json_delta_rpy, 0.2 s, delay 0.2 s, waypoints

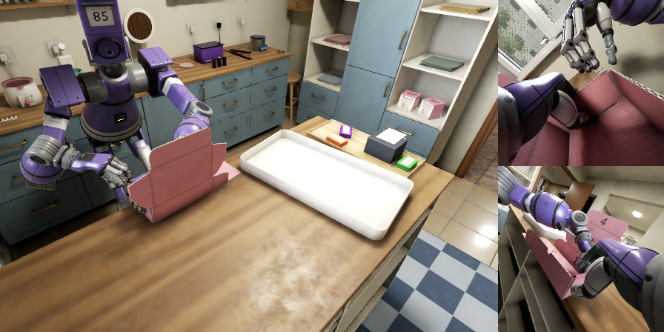R 531 -159 89, 29 42 -86, 61 61 50, 40, tips 15 19 124, 21 74 125, 4 74 125, -13 75 122. L 622 -141 34, 9 -35 -93, -6 93 -35, 4, tips 15 -33 123, 21 -51 124, 7 -52 124, -13 -53 121. Base. Camera 1333 -301 685, -62 51 -60, 62 78 3

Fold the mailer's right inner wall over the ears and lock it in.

{"right": {"position": {"x": 10.9, "y": 4.5, "z": -12.8}, "rotation": {"roll": 0.1, "pitch": -0.1, "yaw": -0.3}, "grip": 0.42, "thumb": {"thumb_x": -0.3, "thumb_y": 0.2, "thumb_z": -0.1}, "index": {"index_x": 0.0, "index_y": 0.2, "index_z": 0.0}, "middle": {"middle_x": 0.0, "middle_y": 0.2, "middle_z": 0.1}, "ring": {"ring_x": -0.1, "ring_y": -0.3, "ring_z": -0.7}}, "left": {"position": {"x": 0.0, "y": 0.0, "z": -1.0}, "rotation": {"roll": -0.2, "pitch": -0.1, "yaw": 0.1}, "grip": 0.00, "thumb": {"thumb_x": 1.4, "thumb_y": -21.5, "thumb_z": -8.0}, "index": {"index_x": -1.6, "index_y": 13.0, "index_z": -6.0}, "middle": {"middle_x": -2.0, "middle_y": 6.0, "middle_z": -3.5}, "ring": {"ring_x": 1.0, "ring_y": 4.7, "ring_z": -2.0}}, "base": {"forward": 0.2, "left": 0.1, "turn_left": 0.0}}
